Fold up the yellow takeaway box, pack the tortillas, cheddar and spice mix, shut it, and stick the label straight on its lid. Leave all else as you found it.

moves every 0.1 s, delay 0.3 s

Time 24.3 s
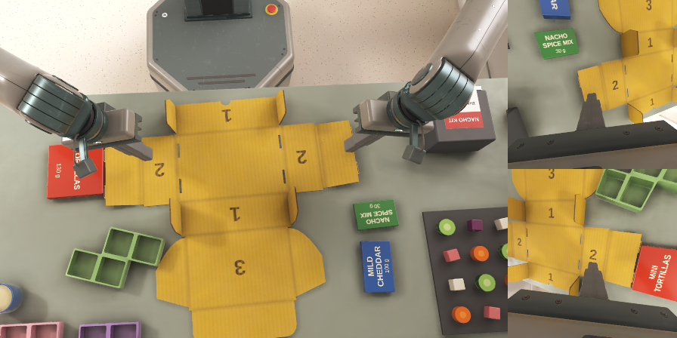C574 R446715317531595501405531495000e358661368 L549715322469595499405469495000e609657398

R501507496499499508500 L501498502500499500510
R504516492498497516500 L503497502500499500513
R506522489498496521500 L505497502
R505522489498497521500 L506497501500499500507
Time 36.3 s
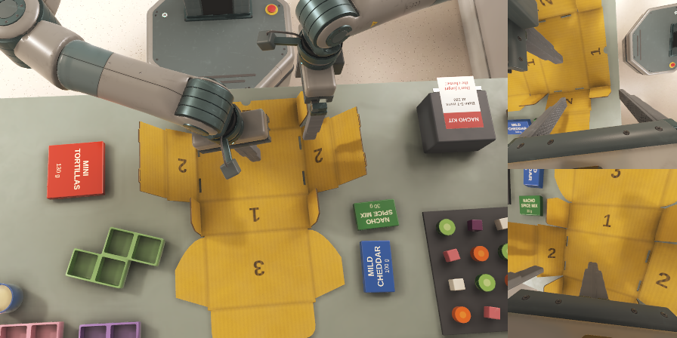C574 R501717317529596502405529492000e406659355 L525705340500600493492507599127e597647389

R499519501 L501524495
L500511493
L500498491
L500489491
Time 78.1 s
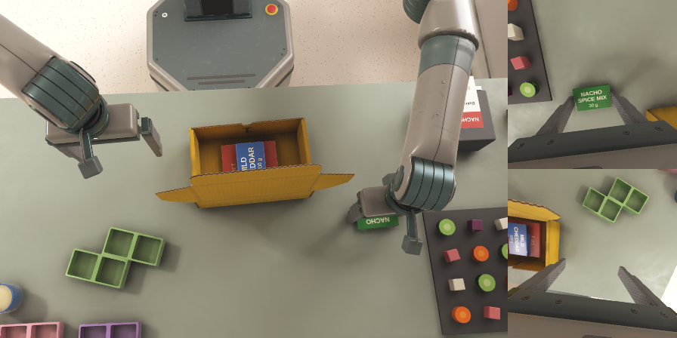C574 R438699312499600502401500490128e374628368 L563726289500600501401501488089e575655373

L500495501500500500497
L500472501
L499447503e489474498
L496432511e498463506
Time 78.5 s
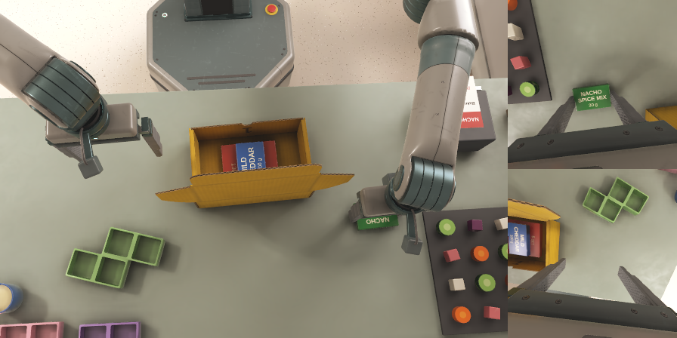C574 R438699312499600502401500490128e374628368 L562726289500600501401501488084e575655373

L492433522
L488453536
L486475546500500500500
L482491554e541490529
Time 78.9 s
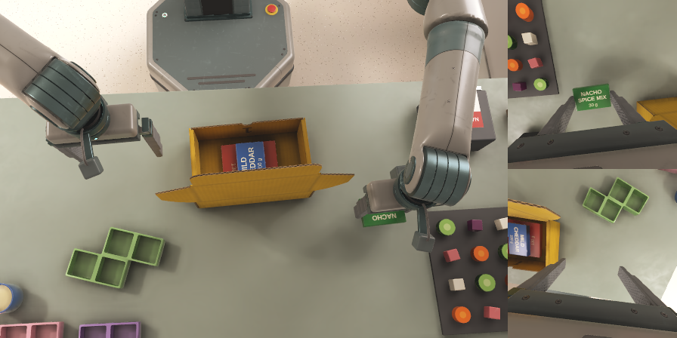C574 R438699312499600502401500490128e374628368 L562709291500600501401500488083e577643376

L475497561e538492529
L464499561e527492523
L450501551501501501500e508494508
L437502533e487495492
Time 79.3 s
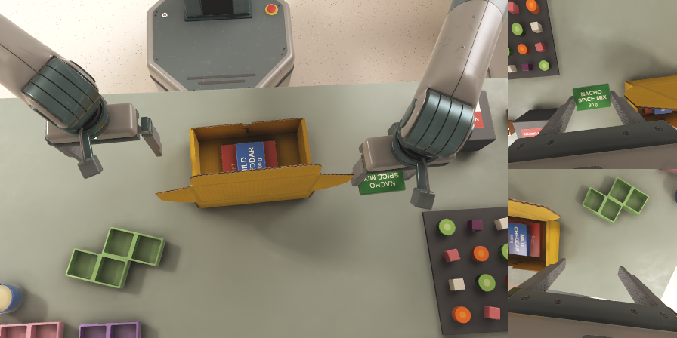C574 R438699312500600502401500490128e374628368 L557700304501600500401501488083e588638384

L428503511e466496476
L425503494e451497467
L425502484e442499464
L426502481e437501465
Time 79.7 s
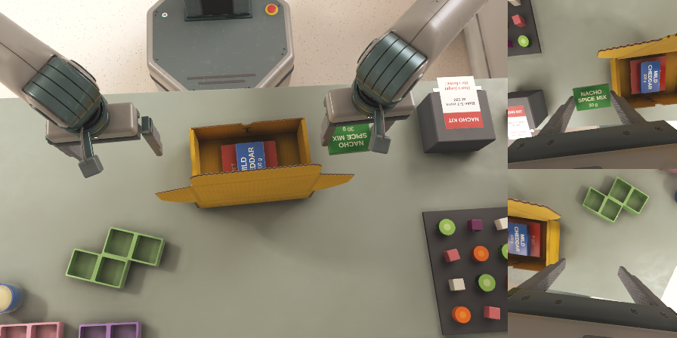C574 R438698312499600502401500490128e374628368 L542699322501600500401501489083e594635389

L427501479500501500500e434504468
L436501482e439504474
L459500489
hold
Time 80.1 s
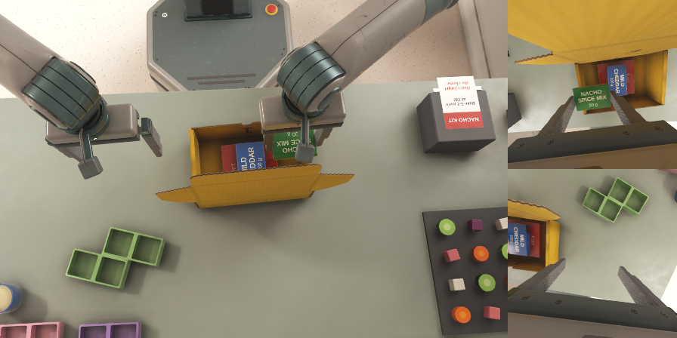C574 R438699312499600502401500490128e374628368 L512701317501600501401501489083e569634375

L498499500499500501500
hold
hold
hold
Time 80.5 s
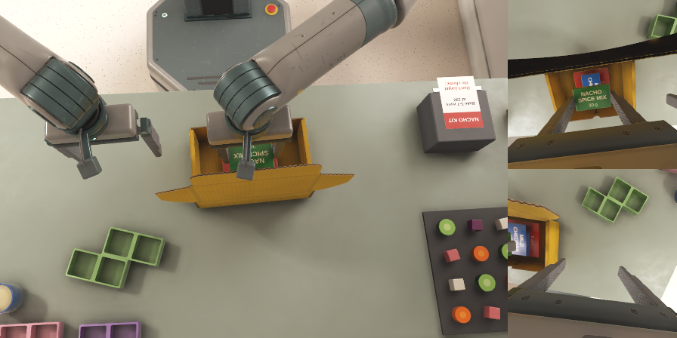C574 R438699312500600502401500490128e374628368 L498701313501600501401501490083e559634372

hold
L501499501
hold
hold
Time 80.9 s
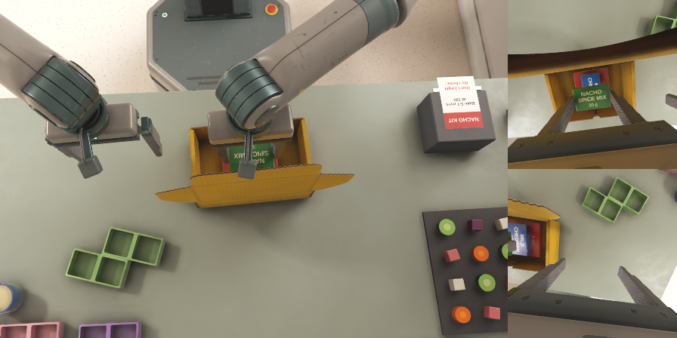C574 R438699312500600502401500490128e374628368 L498701313501600501401501490083e560634372

L501499501
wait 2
L500521501
L500541501
L501547502
L501536501500500500516
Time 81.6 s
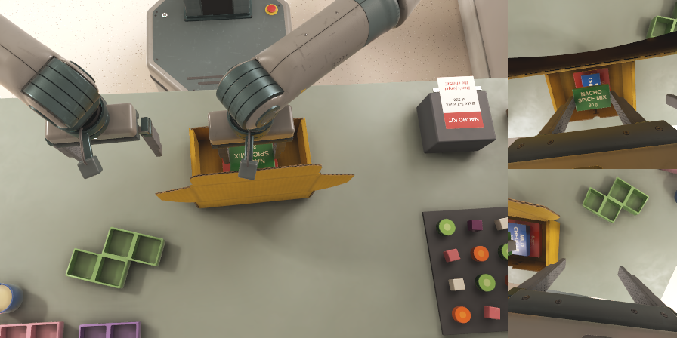C574 R438699312500600502401500490128e374628368 L499701313500600501401501490083e560634372

L500519502
hold
hold
L500495502e498498500
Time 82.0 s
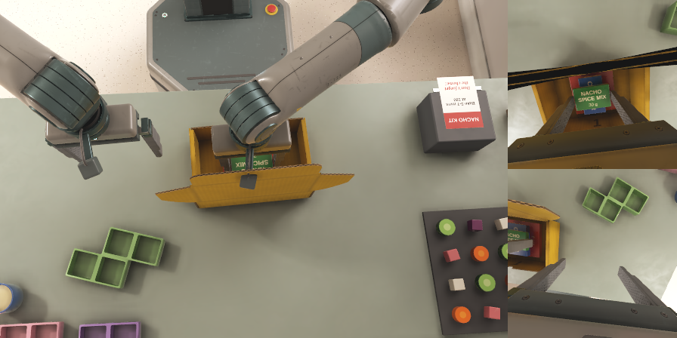C574 R438699312500600502401500490128e374628368 L499716313501600501401501490099e561642370

L500475506e499486503
L500452511e500473507
L506437516e507467512
R503496503 L516437518e513468515
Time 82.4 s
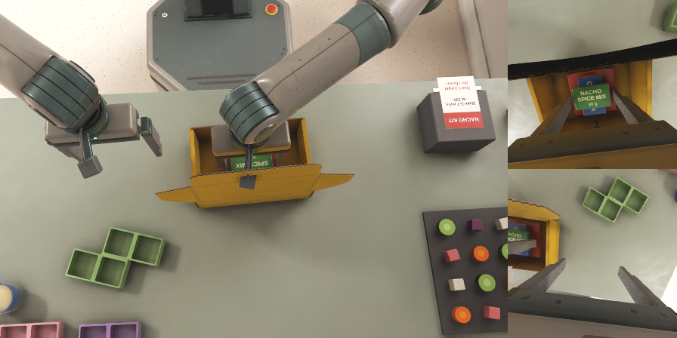C574 R438699312500600502401500490128e374628368 L499717313501600501401501490099e561643370

R519483508 L534448518
R538467513 L551462518
R551456518 L562473518
R553455519e541475500 L566477518e547495528
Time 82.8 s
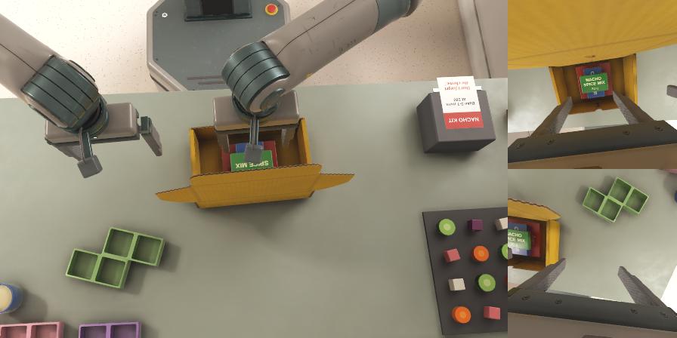C574 R438698313500600502401500490128e374628368 L502696318501600500401501490099e564632374

R536469514 L566478517e545497529
R517484508 L562480516e540498528
L542486511e526500519
L520493506e511501508
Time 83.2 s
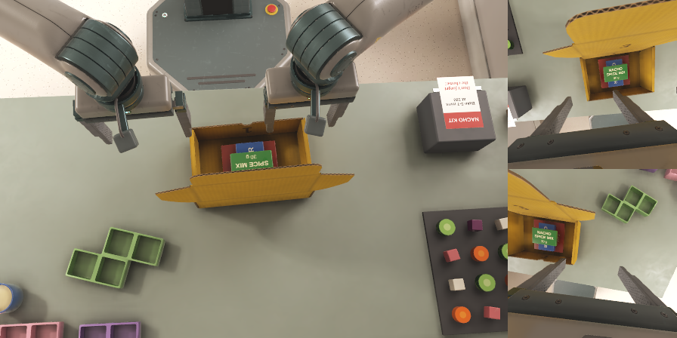C574 R457683319499600501401499490128e388618368 L527685325500600500401500490099e585627386

R498499500 Le500500500
hold
hold
hold
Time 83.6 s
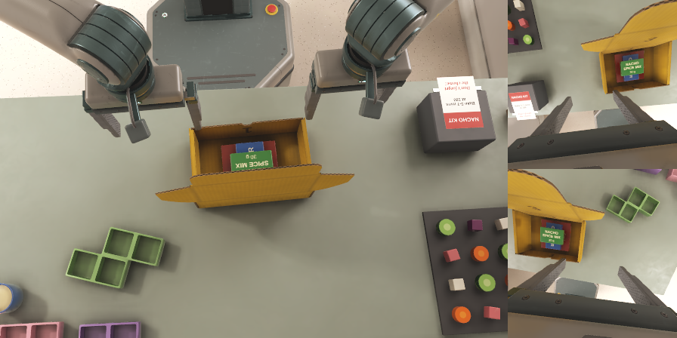C574 R458682319499600502401500490128e389618368 L538682327500600501401500490099e592627391

hold
R499499501 L498499501
hold
R498498501
hold
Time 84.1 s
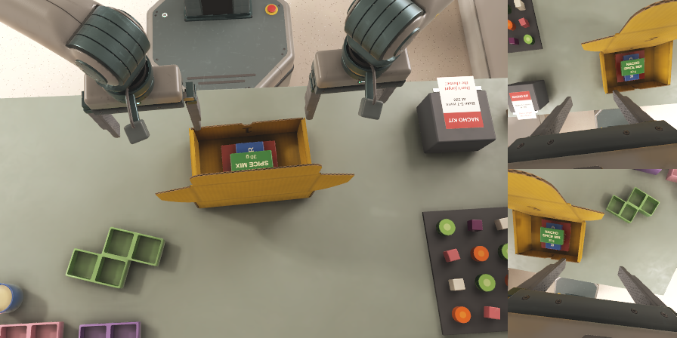C574 R458682319499600502401500490128e389618368 L538682327501600501401501490099e591626391

hold
hold
B500500501
B503500511
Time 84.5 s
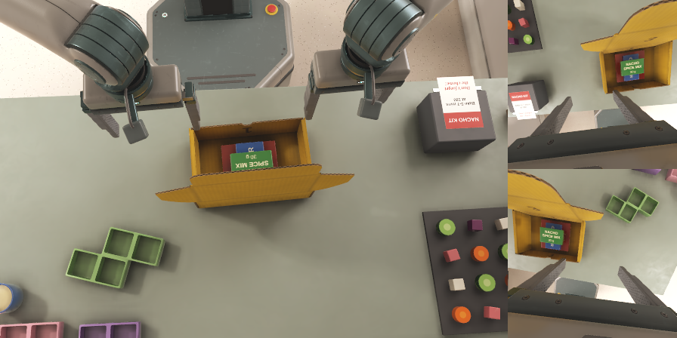C574 R457681319499600502401500490128e388618368 L537682327501600501401501490099e591626391

B508500525
L501499500 B511500535
R502501500 B510500532
B506500518
hold
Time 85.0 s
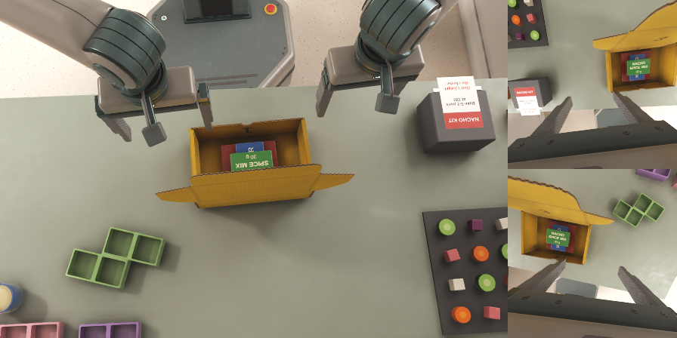C574 R468681316500600502401500483128e396618360 L547682330501600501401501483099e597626397

hold
hold
hold
hold
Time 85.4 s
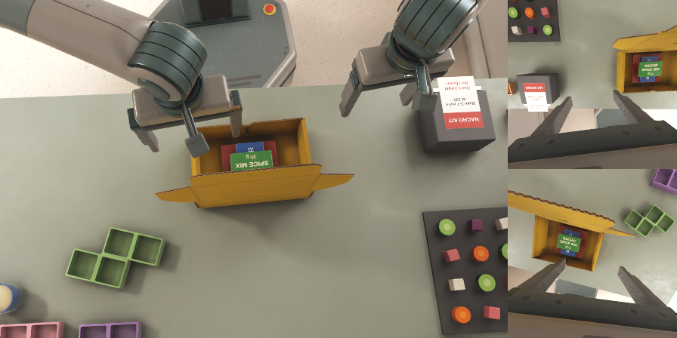C574 R474681315499600501402500480128e400617357 L552681331500600501402501480099e600626399

hold
hold
hold
R497496497500513500492 L495496495500506500494
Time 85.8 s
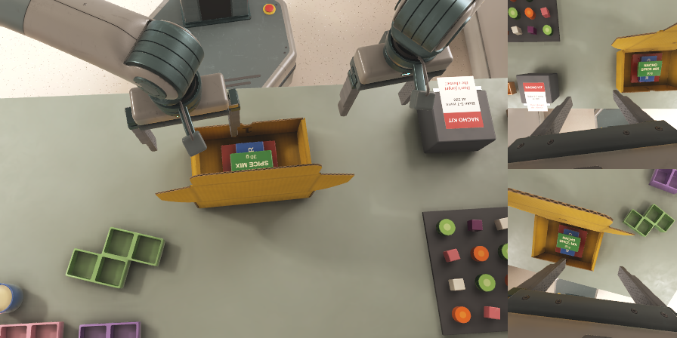C574 R474682315499600502402500480128e400618357 L552682330500600501402501480099e600626399

R496493492500526500484 L492493488500512500489
R495491489500535501500 L489490483500517500500
R495490489500537501492 L489490483500518500495
R495490489500537501500e510493503 L488490483500518500500
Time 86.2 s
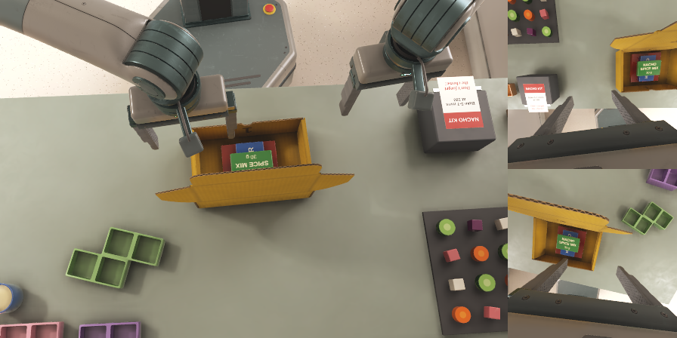C574 R473681314499600502401500489112e400617357 L552681329500600501401501484088e600626399

R495489489499537500492e510492503 L488490483500518500495
R495490489499537500500e510493502 L488489483500518500500
R495490489499538501492e510495502 L488489483500518500495
R495490488500538501500e513495502 L489489483500518501500
